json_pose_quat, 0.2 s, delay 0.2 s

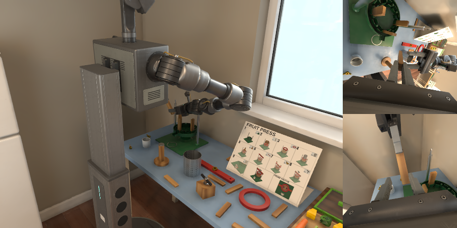R 404 78 1040, 0 94 -35, 100 0 0, 46. L 416 165 1079, 0 -66 -75, 2 -75 66, 11. Base. Camera -642 -1034 1667, 62 67 -40, 74 -68 1
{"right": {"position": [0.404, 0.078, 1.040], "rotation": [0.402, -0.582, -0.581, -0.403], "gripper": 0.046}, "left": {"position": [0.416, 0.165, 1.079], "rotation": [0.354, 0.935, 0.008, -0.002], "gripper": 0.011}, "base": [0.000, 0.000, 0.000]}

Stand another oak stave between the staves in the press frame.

{"right": {"position": [0.339, 0.010, 1.007], "rotation": [0.347, -0.624, -0.609, -0.346]}, "left": {"position": [0.455, 0.152, 1.094], "rotation": [0.285, 0.946, 0.150, -0.043], "gripper": 0.000}}
